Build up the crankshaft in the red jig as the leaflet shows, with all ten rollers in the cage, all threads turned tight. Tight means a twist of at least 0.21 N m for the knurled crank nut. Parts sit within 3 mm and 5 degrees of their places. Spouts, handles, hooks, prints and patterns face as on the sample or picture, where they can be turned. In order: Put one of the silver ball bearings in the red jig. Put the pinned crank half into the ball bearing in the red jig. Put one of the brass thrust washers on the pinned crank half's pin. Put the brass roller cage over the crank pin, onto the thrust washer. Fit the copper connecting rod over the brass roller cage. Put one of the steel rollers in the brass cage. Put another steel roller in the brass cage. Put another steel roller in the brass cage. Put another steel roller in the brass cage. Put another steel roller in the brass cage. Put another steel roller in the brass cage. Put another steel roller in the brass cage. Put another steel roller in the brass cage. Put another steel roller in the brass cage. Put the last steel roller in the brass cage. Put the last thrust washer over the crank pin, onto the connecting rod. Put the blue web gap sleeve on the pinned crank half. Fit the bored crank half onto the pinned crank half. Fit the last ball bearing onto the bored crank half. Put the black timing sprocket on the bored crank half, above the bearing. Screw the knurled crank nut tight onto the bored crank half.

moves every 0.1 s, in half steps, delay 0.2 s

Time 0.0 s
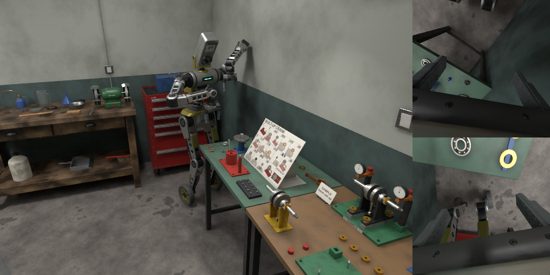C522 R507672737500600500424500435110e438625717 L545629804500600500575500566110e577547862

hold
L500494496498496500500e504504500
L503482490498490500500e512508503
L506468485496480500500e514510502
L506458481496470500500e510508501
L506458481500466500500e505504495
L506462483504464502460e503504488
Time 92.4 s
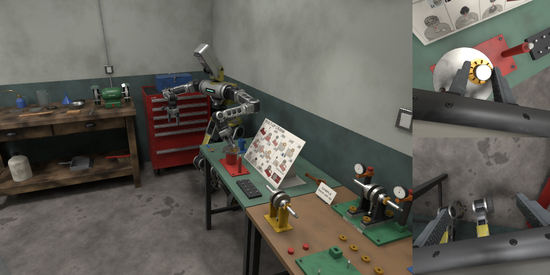C522 R428692786500600500434500575110e408645855 L538680639544587477466493406035e574629691

L500476500
L500478500
L500482500
L500488500
L500494500
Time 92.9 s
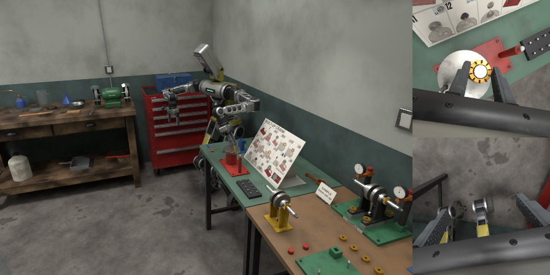C522 R428692786500600500434500575110e408645855 L539674639544587477466493406035e575628691

hold
hold
L500502500500502498500
L500502498500506498500
L500504498500508500500
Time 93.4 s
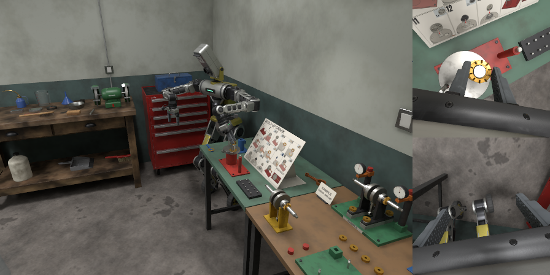C522 R428692786500600500434500575110e408645855 L538673638544586477465493407035e574628691

L500506500500506500500
hold
hold
hold
hold
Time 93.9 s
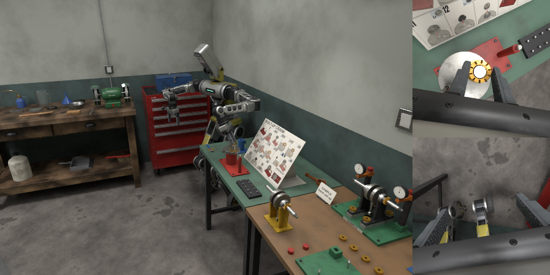C522 R428692786500600500434500575110e408645855 L538674638544586475461493408035e575628691

L498504498
L498508498
L500510500
L500512500
L500512500
L500510500
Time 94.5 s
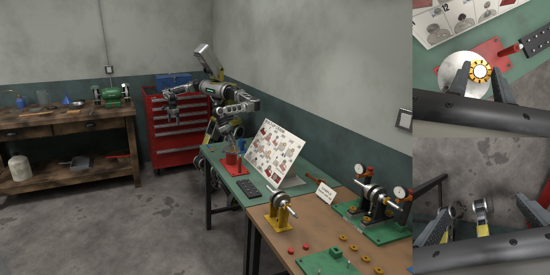C522 R428692786500600500434500575110e408645855 L538676638544586475461493408035e575628691

L500510500
L500510498
L500510500
L500512500
L500512500
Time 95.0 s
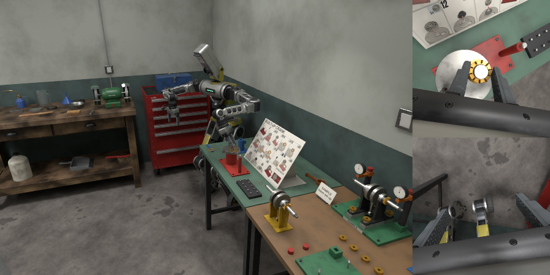C522 R428692786500600500434500575110e408645855 L538678638544586475461493408035e575629691

L500510500
L500510500
L500512500
L500512500
L500510500
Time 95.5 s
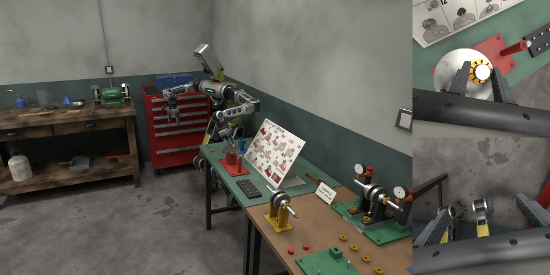C522 R428692786500600500434500575110e408645855 L538682638544586475461493408035e575630691

L500508500
hold
hold
L500500500
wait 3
L500500500500500500511
hold
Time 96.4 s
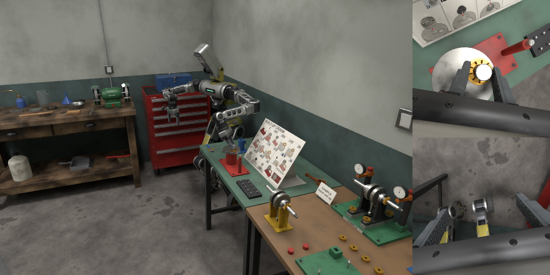C522 R428692786500600500434500575110e408645855 L538683638544586475461493408035e575630691

hold
hold
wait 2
R495498509 L500492500
R489494523500500500460 L500480500
R479490542 L500456500
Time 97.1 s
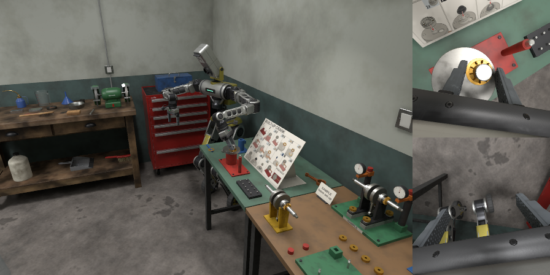C522 R427692787500600500434500575110e408645856 L538682638544586475461493408046e575630691

R466486558 L500436500
R459482573 L500426500
R456480581 L502422500
R456478579 L515424496502498502500
R458480575 L533426492502494502490
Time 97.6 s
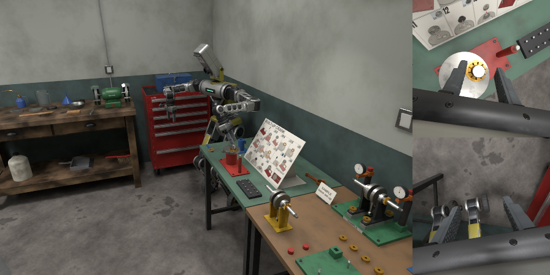C522 R419688801500600499434500575070e412638876 L538668638543587475461493408046e575626691

R468486559 L554434487503488504500
R479490540 L569442482503486506500e527458513
R487494521 L575450481503484506500e527454513
R495498511 L570452485503486504500e521464513
R498500504 L552464488504490502500e509472507
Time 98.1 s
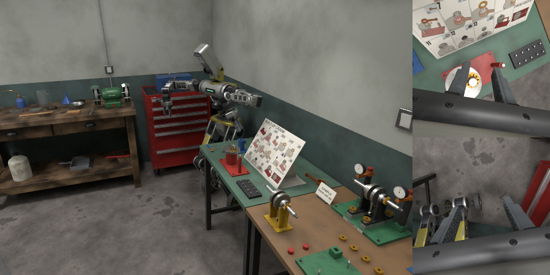C522 R411684818500600499434501575070e419632889 L553648634541589482472494404036e580618693

L535476490502492502500e503480504
L519486494
L510492497500498500500
hold
hold
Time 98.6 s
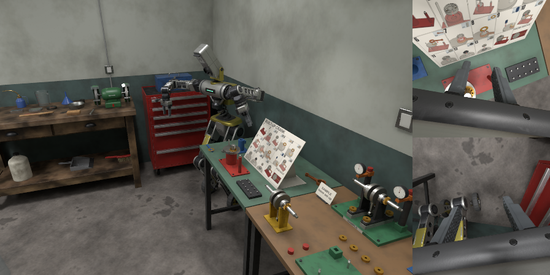C522 R411684818500600500434500575070e419632890 L562642632540590487478496403036e582613695

hold
B500500498
B500500490
B500500480
R500500502 L498500500 B500500469
L496500500 B500500459
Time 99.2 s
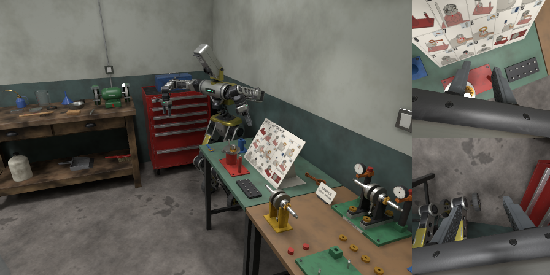C522 R411684821500600500437500577070e422632893 L557642631540590486475496403036e578613693

R500500502 B500500450
B500500442
B500500435
B500500430
R500500502 L498498502 B500500426
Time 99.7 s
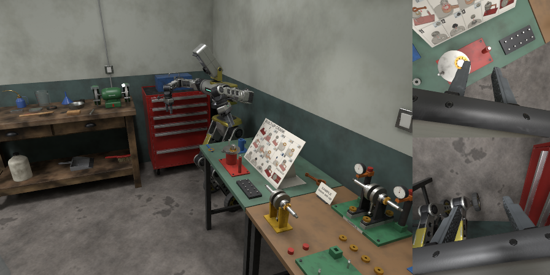C522 R414684841500600500451500587070e440632912 L525642628537590479459496409036e553613685

B500500423
B500500422
B500500422
B500500424
B500500427
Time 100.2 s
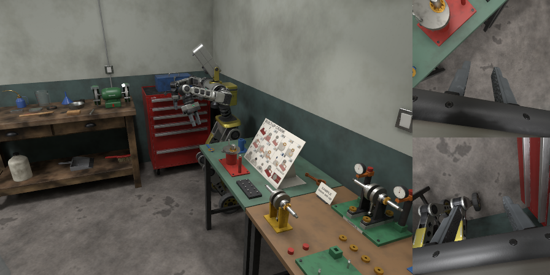C522 R427684872500600500478500598070e473631933 L472641637530590469434496425036e514613682

B500500432
B500500438
L500502498 B500500445
B500500453
R500500498 L502500498 B500500463
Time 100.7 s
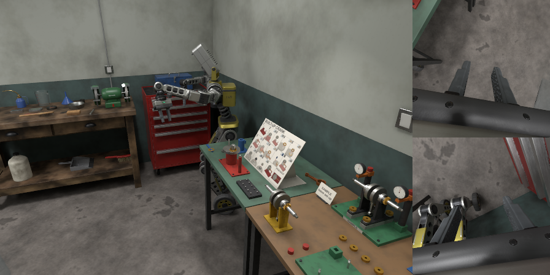C522 R446684896500600500504500600070e505631942 L428641657521590462417496444036e482613689

R498500498 B500500473
L502500498 B500500483
L502500498
L502500498
hold
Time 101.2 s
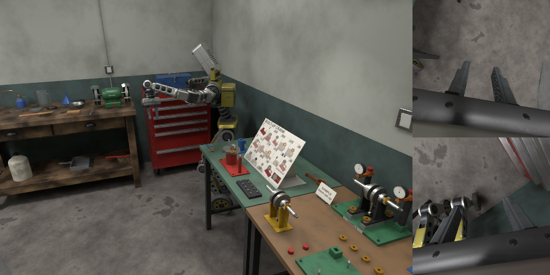C522 R456684904500600500515500599070e517632943 L412641668516590460411496454036e471613694

hold
hold
B501500501
B504500504
B509500509
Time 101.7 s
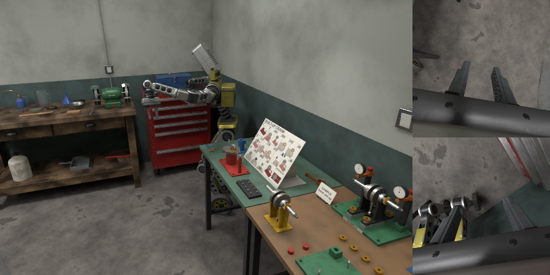C522 R455684904500600500515500599070e516632943 L412641667516590460411496454036e472613693

B514500514
B519500518
B524501523
L500500498 B528501527
R498500498 L500502498 B532501532
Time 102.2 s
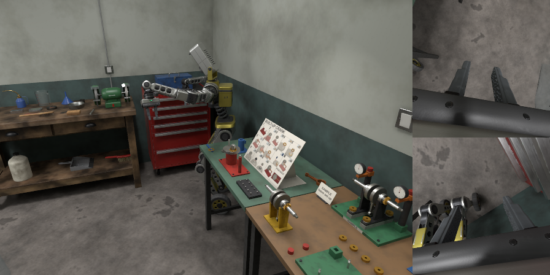C522 R439684900500600500508500600070e500632943 L412641661519590462415495448036e470613691

B536501536
R498500500 L500500500 B540501540
B544502543
B548502547
B552502551
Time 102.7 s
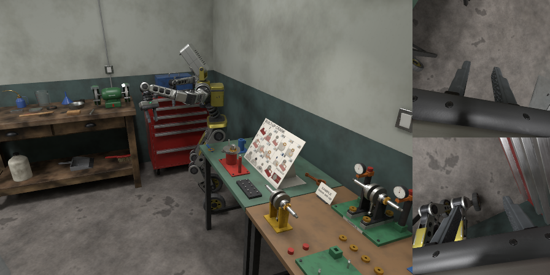C522 R409684889500600500495500600070e461632940 L415641649524590464422495437036e468614686

B555503554
L500502500 B558503557
L502502498 B561503560
B563504563
B565504565
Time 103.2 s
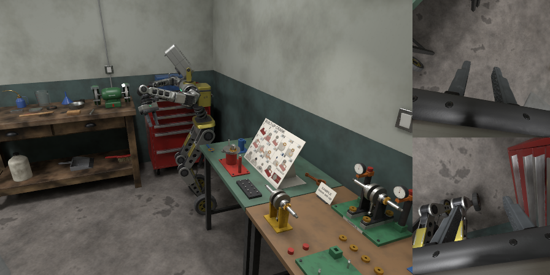C522 R360684861500600500472500596070e404632925 L422641629531590471439495421036e465614679

R500500498 B568504567
B570504568
B571505570
B572505571
B573505572
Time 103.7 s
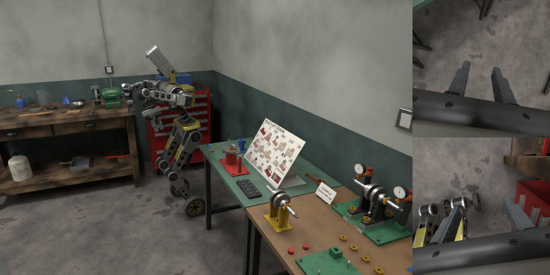C522 R319684822500600500450500587070e341632891 L433641611537590479460495409036e464614668

B573505572
B573505573
B574505573
B574505572
B573505571
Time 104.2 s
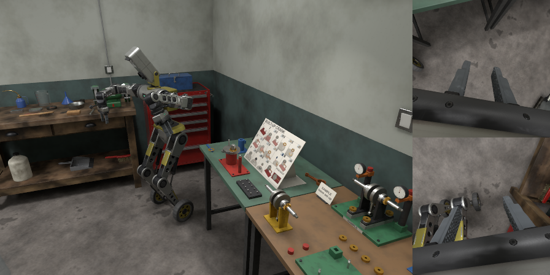C522 R284684765500600500428500569070e286632837 L452641594541590490487495401036e465614657

B571505571
B570504570
B569504568
B567504566
B564504564
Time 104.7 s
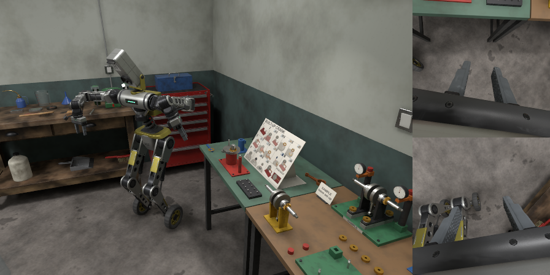C522 R266684702500600500412500548070e249632773 L474641582543590502514496401036e470614647

B562504562
B560503559
B557503556
B554503553
B550502550
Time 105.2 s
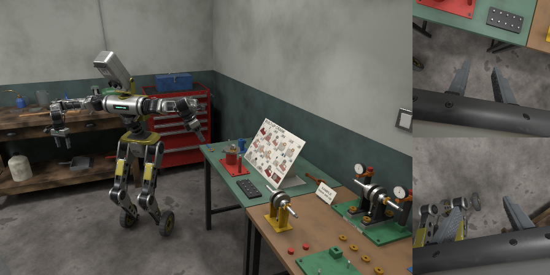C522 R264684646500600500403500526070e232632710 L495641578541590512536496407036e475614640

B546502546
B543502542
L500500500 B539501538
B535501534
L498498500 B530501530
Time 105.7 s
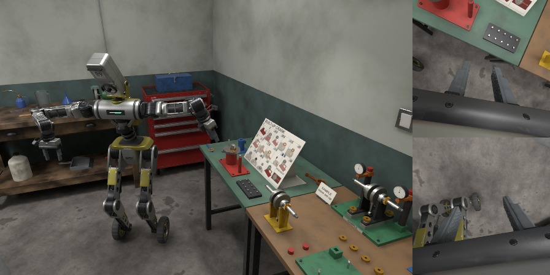C522 R272684605500600500400500509070e229632663 L511642577538590519552496414036e481614636

B526501526
R500500502 B522500521
L500500500 B517500517
R498500502 L498500498 B512500512
B507500507
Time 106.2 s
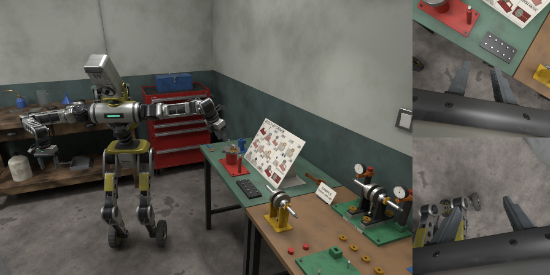C522 R279684584500600500400500499070e230632637 L519642578537590522559496420036e484614633

hold
hold
hold
hold
hold
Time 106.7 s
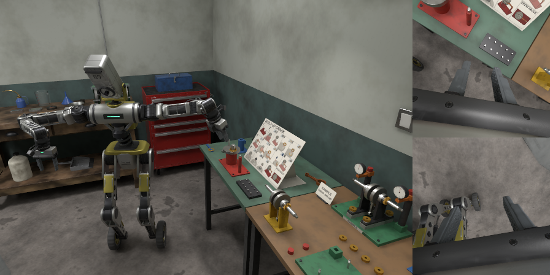C522 R280684581500600500400500498070e230632634 L520642578536590523560496420036e484613633

hold
B504500502
B508500505
B513500508
B517500510
B521500512
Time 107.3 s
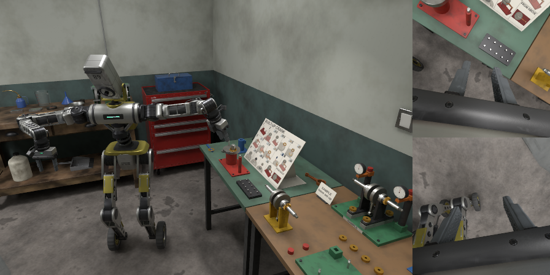C522 R281684576500600500400500496070e231632630 L521641577536590523562495421036e485613631

B525500514
B529501517
B532501519
B536501521
B540501523
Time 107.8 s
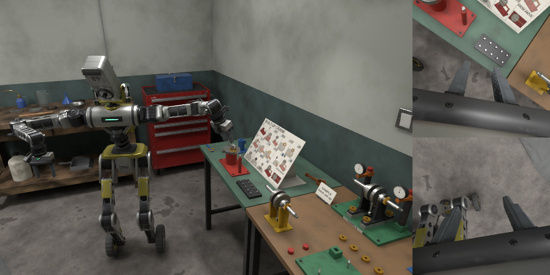C522 R287684558500600500400500491070e234632608 L527642572535590525566496425036e487613624

L500500500 B543501526
B546501528
B550501529
B553501531
B556502533
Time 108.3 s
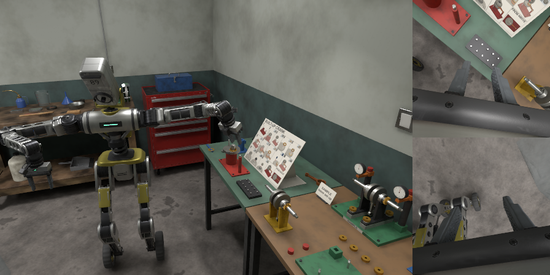C522 R300684528500600500402500481070e242632571 L537641566532590528573495432036e492613613

B559502535
B561502536
R502500498 B563502537
B565502538
B568503540
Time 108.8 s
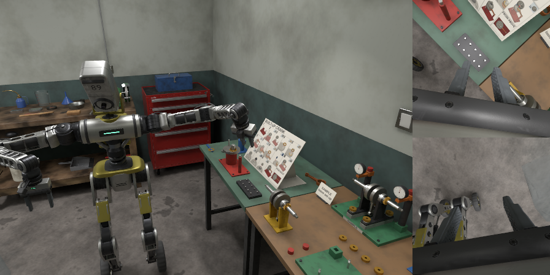C522 R322684488500600500405500468070e259632523 L551641558528590532582495442036e501613599

B570503541
L502502500 B571503542
B571503542
L500500502 B572503543
B574503543
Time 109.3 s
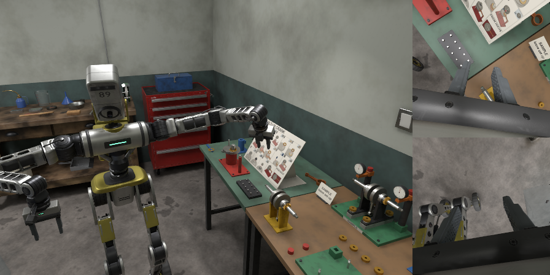C522 R354684446500600500412500453070e287632471 L570641551522590536590495456036e514614584

B575503544
B574503544
B574503544
B574503543
B574502543
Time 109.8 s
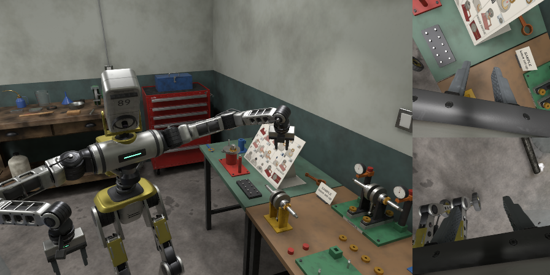C522 R395684408500600500421500439070e325632421 L590641548516590540596495472036e529614571

B573502543
B573503543
B572503542
B570503541
B568503540
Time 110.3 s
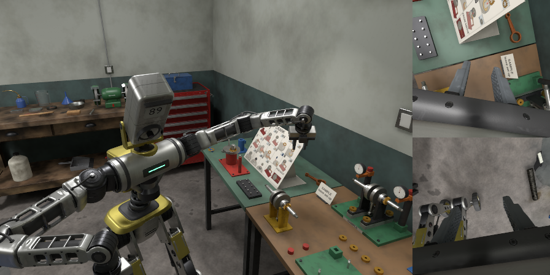C522 R442684377500600500432500427070e370632378 L611642547509590542599496488036e547614560

B566503539
R500500500 B564502538
B562502537
B560502536
B558502534
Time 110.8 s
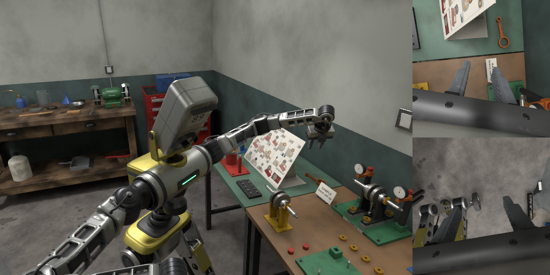C522 R487684356500600500443500418070e416632347 L629641550503590543600496503036e564614553

B555501532
L500500500 B552501530
B548501529
B545501527
L500500500 B542501524
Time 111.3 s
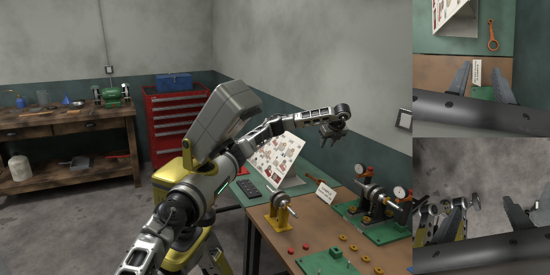C522 R526684345500600500454500411070e456632327 L643641554498590543599496515036e578614549

B538501522
B534501520
B531501518
R498500500 L500500500 B527500516
B523500514
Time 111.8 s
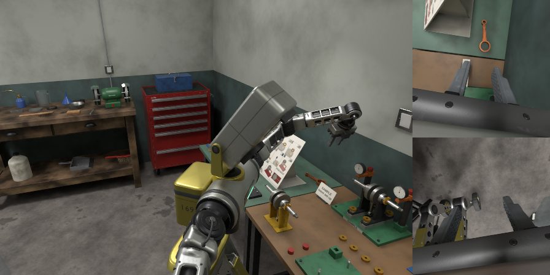C522 R554684340500600500462500408070e486632316 L653641558494590542597496523036e589613548

B518500511
B514500508
B510500506
B507500504
hold
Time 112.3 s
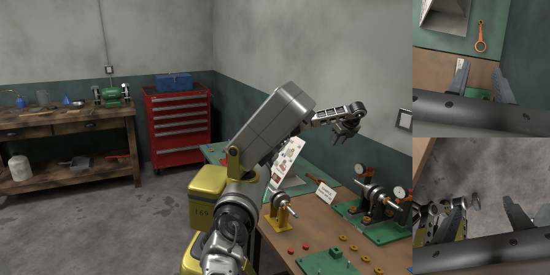C522 R567684338500600500465500406070e499632312 L658642560492590542596496527036e594613547

hold
hold
hold
R500500500
hold
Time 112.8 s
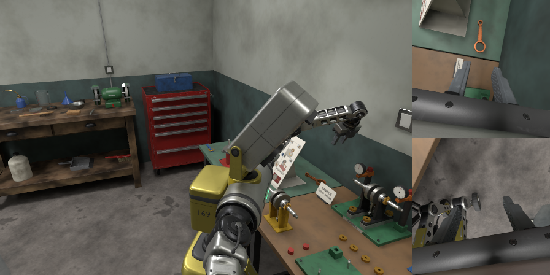C522 R568684338500600500465500406070e500632311 L658642560492590542596496527036e594613547

hold
L499510506
L497522512500498500500
L493542521498496500500
L492560531498494500500
L491576539498492502500
L491584543496490501500
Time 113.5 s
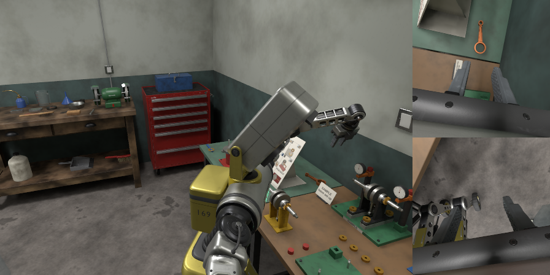C522 R568684338500600500465500406070e500632311 L657648564491591541595496530036e592617549

L488586547496490501500
L488586547496492500500
L490586545498492500500
L488586545498490500500
L488586545496490501500
